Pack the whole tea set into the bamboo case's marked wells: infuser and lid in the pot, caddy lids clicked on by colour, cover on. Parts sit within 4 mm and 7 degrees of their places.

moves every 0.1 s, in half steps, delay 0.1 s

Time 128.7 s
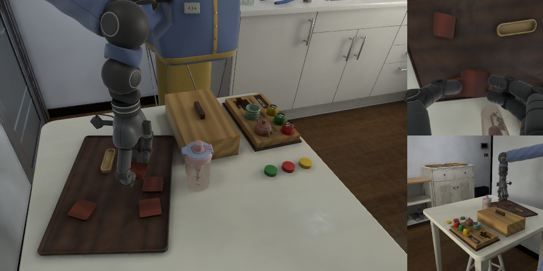C539 R466634392500600499518501598045t500465659i515532660m485532660e385524461

R569476591503526499500e519464506
R570482593503528499500e521474502
R573484592503528499500e519490495
R571486591503530499500e523496492
R571486591503530499500e532478496
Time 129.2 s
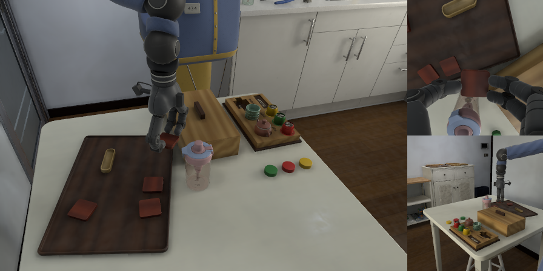C539 R484629415500600499542501591045t500465659i515532660m485532660e390517462

R572488594503530499500e541464499
R572488594502530501500e543472494
R570490593502530501500e541488489
R571492591503530499500e544494488
R573494592503530499500e549496485
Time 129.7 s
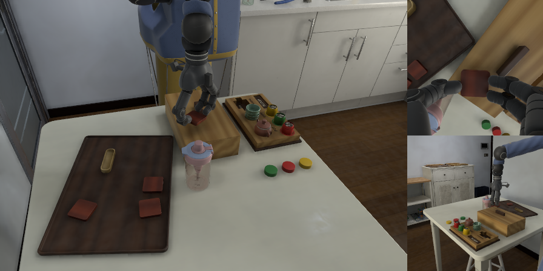C539 R504626442500600499568501574045t500465659i515532660m485532660e402509460

R573496592501530498500e554498483
R573496592501530498500e558498485
R570498593503528499500e564498485
R570500593503526499500e570496487
R571504591503526499500
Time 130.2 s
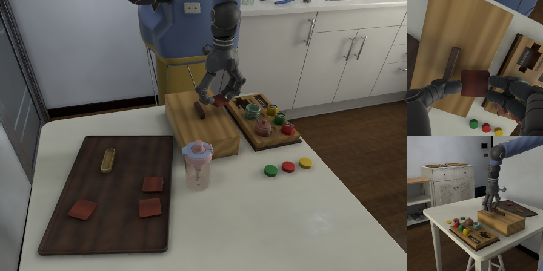C539 R521626463500600499584501555045t500465659i515532660m485532660e420506457

R571510591503526499500
R569520591503524499500e586512485
R565534585501520498500e588518486
R557548577501516498500e586532485
R540560555503512499500e566544481
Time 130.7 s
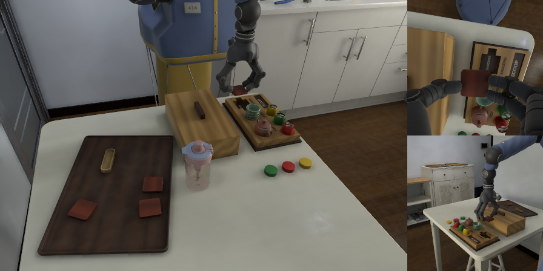C539 R540634488500600499594501534045t500465659i515532660m485532660e446509454

R526562532503508499500
R511552515
R502534505
R499514502
hold
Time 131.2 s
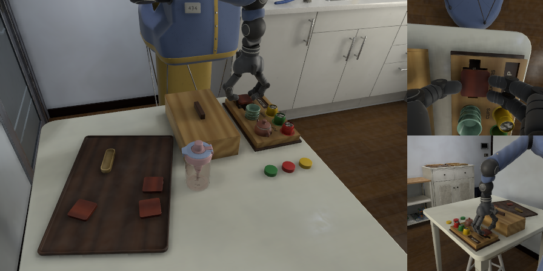C539 R543646492500600500595500531045t500465659i515532660m485532660e453518451

R501498503
hold
R502498501501500498500t500504499i500496498m500496498
R500500500509500495500
R498502499519500490500
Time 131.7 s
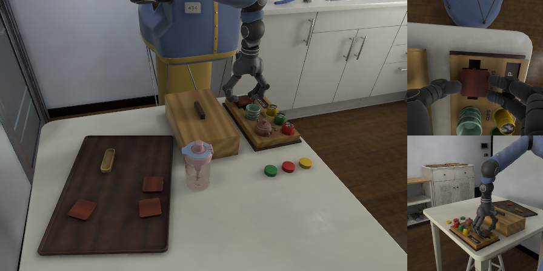C539 R543646492502600503595498531045t500464659i515532660m485532660e450519450

R498506499516500492500
R498508499509500495500
R501506498
R498504495
R498504499494500504500
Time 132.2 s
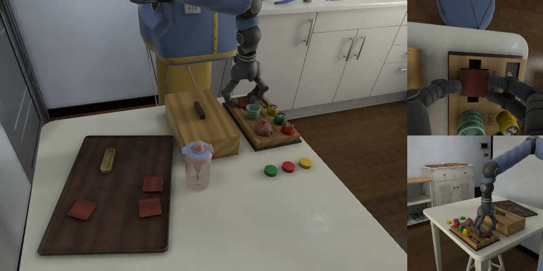C539 R543648491506599511595491531045t500464660i515532660m485532660e442525447

R501504503489500506500
R504506506484500508500e553480508
R503506508484500507500
R503502508490500504500
hold
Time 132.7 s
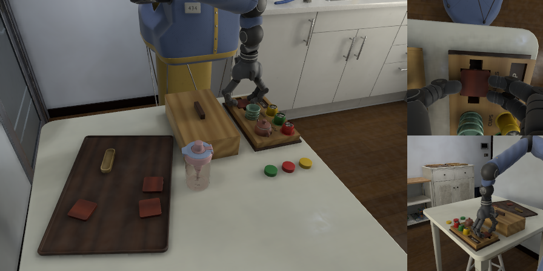C539 R543650492500600500595500531045t500465660i515532660m485532660e453521449

hold
hold
Rt500503499i500497499m500497499
Rt500501500i500499500m500499500
Rt500499501i500501500m500501500
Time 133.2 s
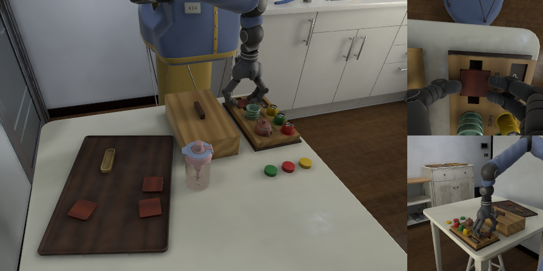C539 R543650492500600500595500531045t500464660i515532660m485532660e454521449

Rt500498504i500502501m500502501
Rt500498503i500503501m500503501
hold
Rt500498501
hold
R499498502
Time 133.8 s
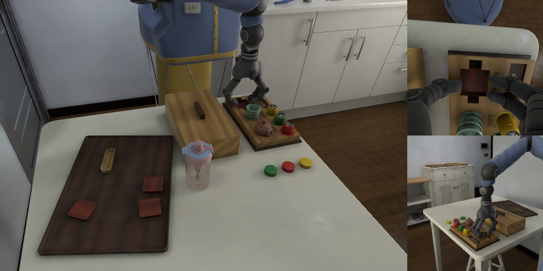C539 R543649492500600500595500531048t500464661i515535661m485535661e454520450

R499484502t500497500
R496464498t500495503i500501502m500501502e480478507
R484440485500498500500t500499500i500503504m500503504e458460513
R470424468500494500500e432452518
R452428448500490500500
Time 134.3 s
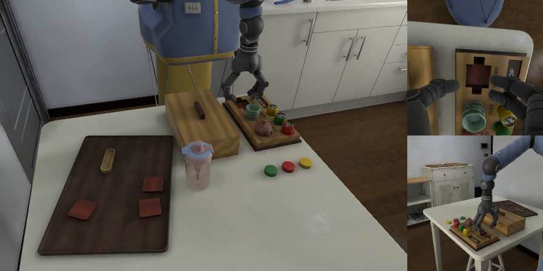C539 R539638488500600499594500533053t500461662i515537664m485537664e445512452

R438442434500488500500
R431458425499486502500
R428468421499484502500e401490516
R427474420499482502500e404494517
R425480420499480502500e409502517
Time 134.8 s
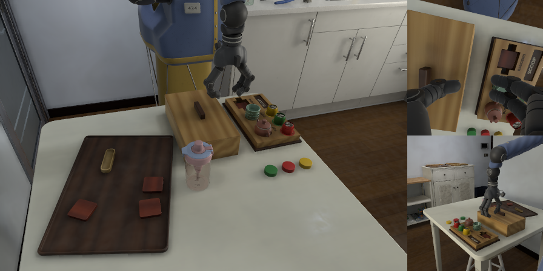C539 R521628468501600500589499546053t500462662i515538665m485538664e418508457

R425486420499480502500e415508517
R425488420497480501500e422510518
R425490418497480501500e428510518
R425492418497480501500e434510519
R425494418497480501500e439514518
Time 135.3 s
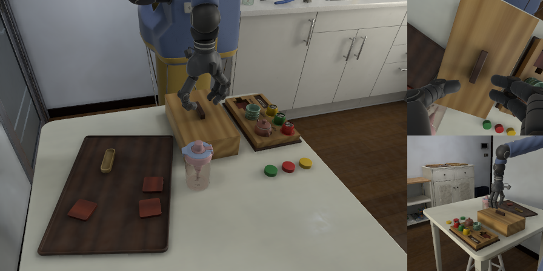C539 R498625443501600501577499563053t500462662i515538665m485538664e396510462

R425494420497478501500e443514518
R425496420497478501500e450514516
R423500419497478501500e457514515
R425502418497478503500e463514511
R425502418497480503500e470514509
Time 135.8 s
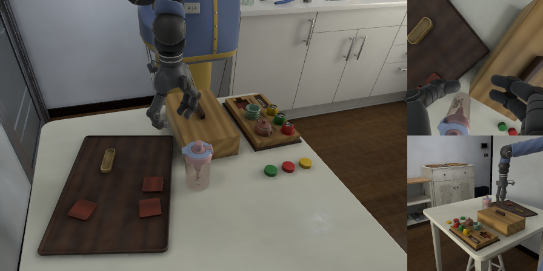C539 R480625423501600500564499577053t500462662i515538665m485538664e383514466

R425504420499480502500e473514508
R425506420499478502500e478514506
R425508418497480501500e484514502
R425510418497480501500e487514499
R425512420497480501500e493516497
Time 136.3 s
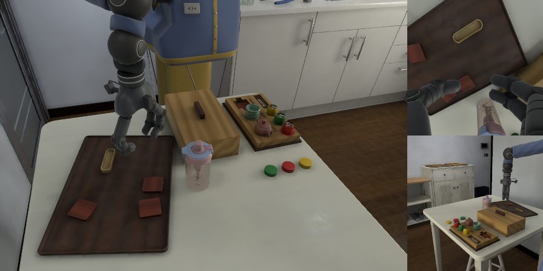C539 R459628401501600501548498588053t500462662i515538665m485538664e377517468

R427516420497482503500e499518493
R427520420497484503500e505520489
R428524421497484501500e510518487
R431534425497484501500e513522484
R436540429496486500500
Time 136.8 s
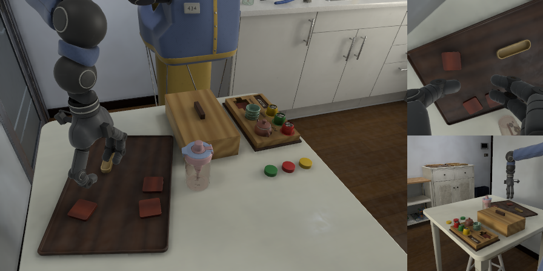C539 R437636377501600501532498595053t500462662i515538665m485538664e378521466

R450546443497490503500
R466552460497492503500e507554477
R484544481e499554482
R493532495
R504512502
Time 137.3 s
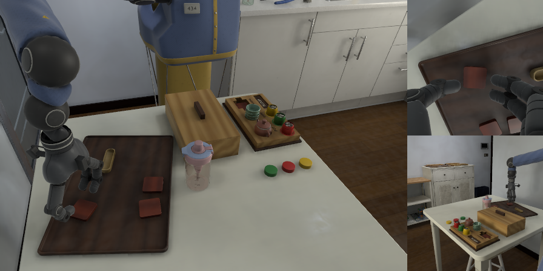C539 R430647370500600500528499596053t500462662i515538665m485538664e378530462

hold
R503496503
hold
hold
R501504503
R501514503
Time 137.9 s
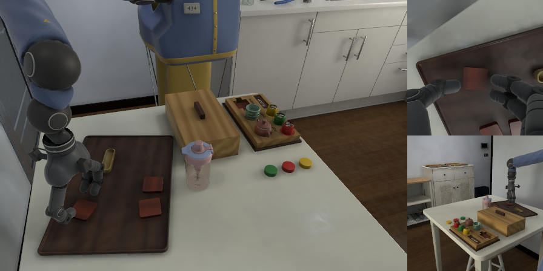C539 R430648370500600500528500596053t500462662i515538665m485538664e378531462

R501522503500502500500
R501524503
R501520503
R501512503
R501504503
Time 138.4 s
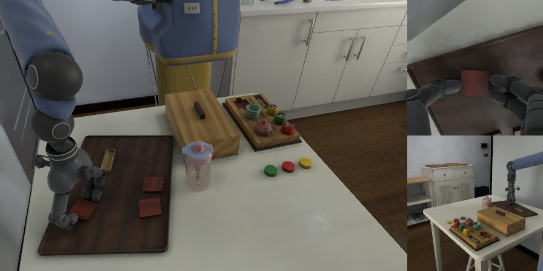C539 R430654370500600500528500596053t500462662i515538665m485538664e378534461

hold
Rt500503498i500496496m500496496
Rt500506497i500495496m500495496
Ri500495496m500495496
Rt500500499i500500501m500500501
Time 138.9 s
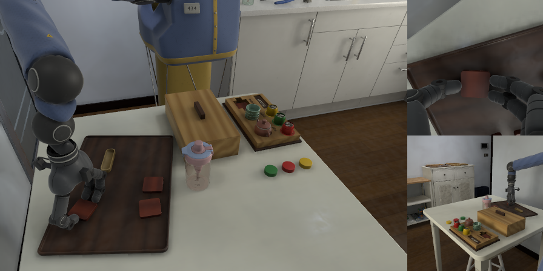C539 R430655370500600500528500596046t500465660i515534661m485534661e378535461

Rt500501499i500500501m500499501
hold
Rt500502500i500498500
Ri500498499m500498499
hold
Rt500502499
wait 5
Rt500501500i500499500m500499500
Rt500499500i500499500m500499500
Rt500499502i500502503m500502503
hold
Rt500499502i500502503m500502503
hold
R501494503
R501492503
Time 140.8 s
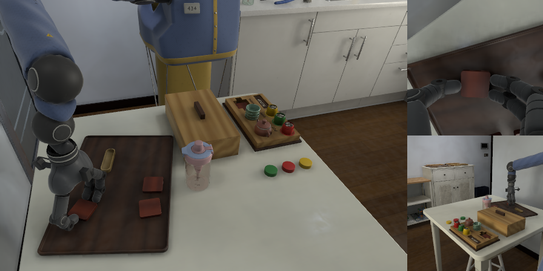C539 R430655370500600500528500596050t500463661i515536664m485537665e378534461

R501486503
R502478501
R504472502
R503474503t500499500i500501500
R501482503m500501500
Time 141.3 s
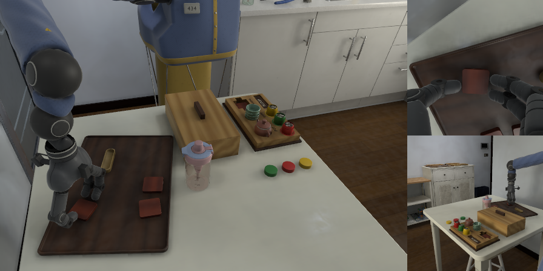C539 R431650370500600500528500596051t500463662i515537665m485537665e378532462

Rt500499500
R499496502t500499502
Rt500499502
hold
hold
R501502503
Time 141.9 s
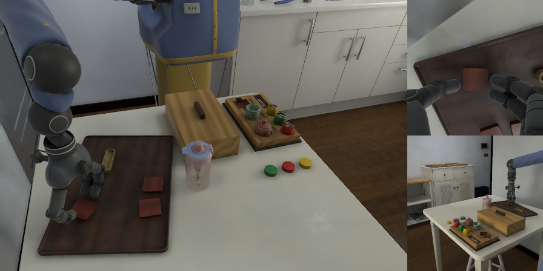C539 R431650370500600500528500596053t500461663i515537665m485537665e378532462

R502508505
R502514505
R500516504e507510492
R501514503
R502508501
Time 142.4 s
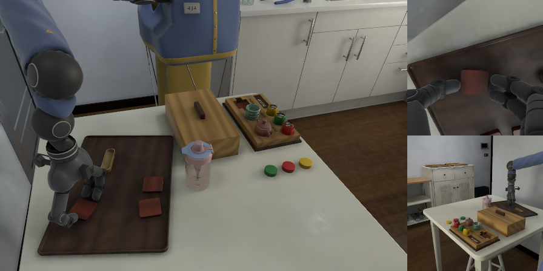C539 R431654370500600500528500596053t500461664i515537665m485537665e378533461

hold
R501496503
Rt500502497i500496495m500496495
Rt500505495i500495495m500495495
hold
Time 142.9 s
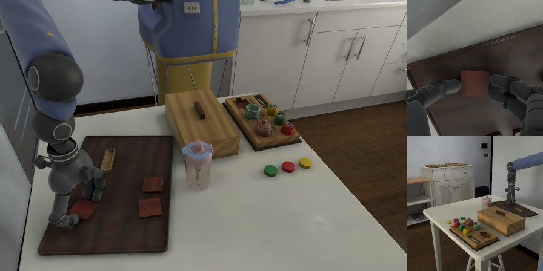C539 R431655370500600500528500596046t500465660i515533660m485533661e378534461

Ri500496499m500496499
Ri500496500m500496500
Rt500499501i500499500m500499500
Rt500500502m500499499
Rt500502502i500498499m500498499
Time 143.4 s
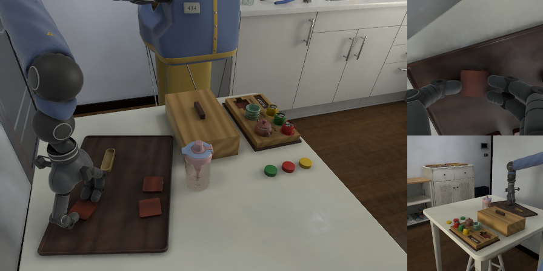C539 R431654370500600500528500596045t500464660i515532660m485532660e378534461

Rt500504500i500497498m500497498
Rt500503500i500498499m500498499
Rt500504497i500497499m500497499
Rt500505497i500496499m500496499
hold
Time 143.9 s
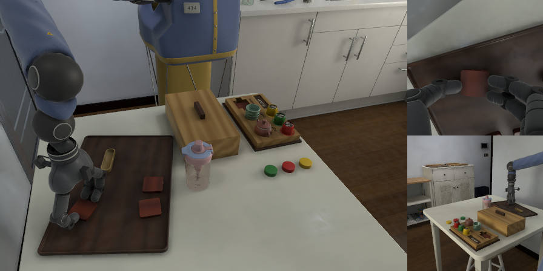C539 R431654370500600500528500596045t500464660i515532660m485532660e378534461

R501494503
R503480503
R507462509500502500500
R524442527500504500500
R541434547500508500500
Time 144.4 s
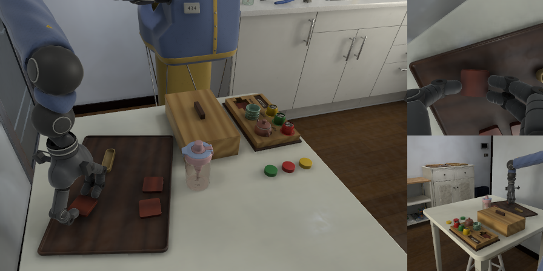C539 R434646374500600500530500595045t500464660i515532660m485532660e377531463

R559438563500512500500e495474511
R567450575502514501500e498476510
R573460580502514501500e500484506
R575466582503516499500e500488504
R578470584503518499500e504490502
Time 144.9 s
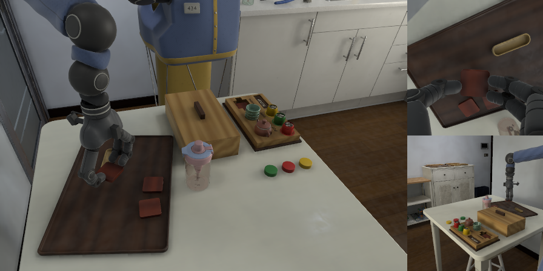C539 R450636391500600499542501591045t500464660i515532660m485532660e374524467

R578474584503518499500e510492497
R580476584503518499500e515492495
R579480586503520499500e518492492
R579482586503522499500e523488492
R578482585503522499500e535468495
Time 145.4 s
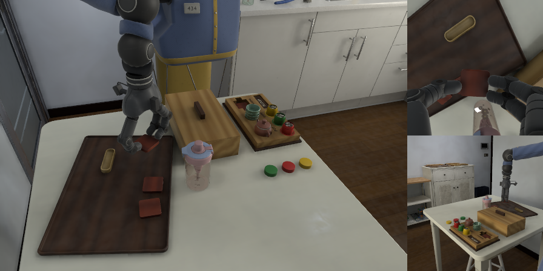C539 R470630413500600499558500582045t500464660i515532660m485532660e378520466

R579484586502520501500e541462495
R581484587501520498500e541474491
R579488586503522499500e540488486
R578488585503522499500e544492483
R579492586503520499500e551492482
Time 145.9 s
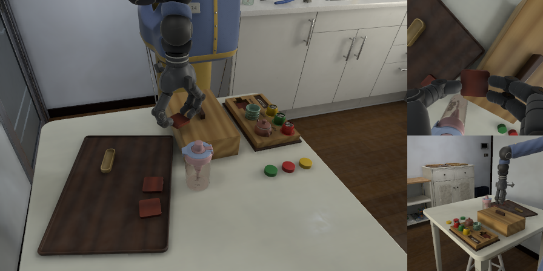C539 R493627438500600499574501567045t500464660i515532660m485532660e390512464

R581492587503520499500e555490481
R579492586503522499500e560492481
R579494586501522498500e561494482
R579496586501520498500e568494482
R579498586503518499500e574496483
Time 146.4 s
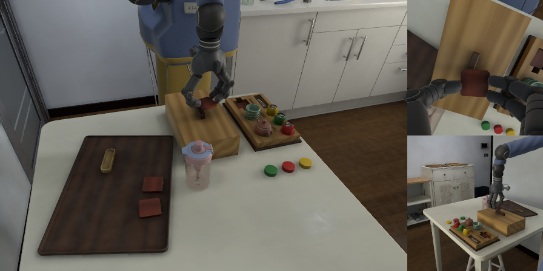C539 R511626458500600499585501553045t500464660i515532660m485532660e408508459

R579500586503518499500e578496482
R578506585503518499500e582500484
R578512585501518498500e588504484
R576520585501516498500e593512484
R573534581503514499500e595520485
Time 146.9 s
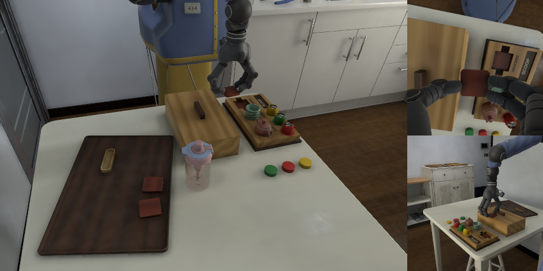C539 R532629480500600499592501538045t500464660i515532660m485532660e433507455

R566546572503512499500
R548558552501510498500
R528560533
R513552516501502498500t500506497i500496500m500497500
R504534506
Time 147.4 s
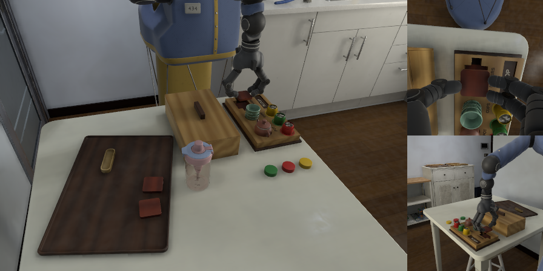C539 R543644492500600500595500531045t500465659i515532661m485532661e452516451

R501514503
hold
R501498503
hold
hold
hold
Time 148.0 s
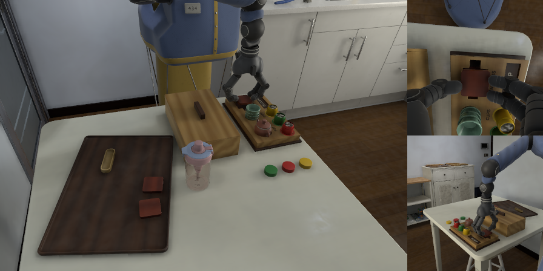C539 R543646492500600500595500531044t500465659i515533661m485533661e452518451

R500500500510502496500e463516491
R499504497519502490500
R498508495517502490500
R499508497509500495500
R500506500
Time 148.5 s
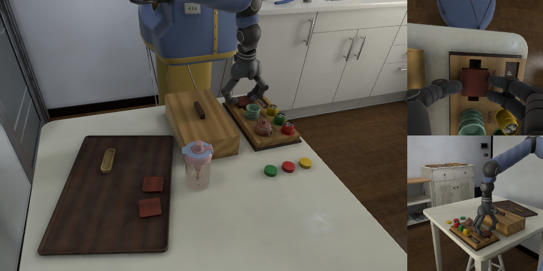C539 R543647492506599511595491530044t500465659i515533661m485533661e443524448

R499502497
R498502499494500504500
R499504502489500506500
R504508506484500507500
R505508509484500507500i500494497m500495498
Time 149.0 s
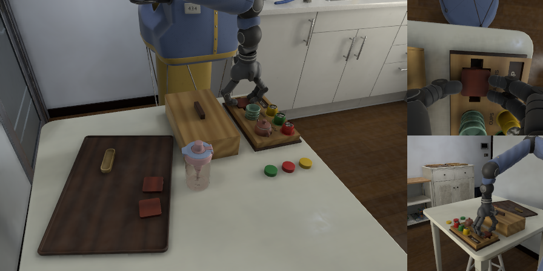C539 R543649491502600503595497531044t500466659i515533662m485533661e448522449

hold
R500500504497500503500
hold
hold
Rt500503499i500496499m500496499
